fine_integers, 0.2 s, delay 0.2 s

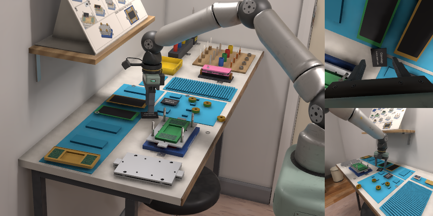R 626 -208 38, -3 9 -100, 45 -89 -10, 68. Camera 67 1387 839, 28 -86 -43, -94 -33 5
62590,-20821,3829,-29628,-6985,122,6805

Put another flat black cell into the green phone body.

62461,-20703,1840,-30449,-7095,-164,5649
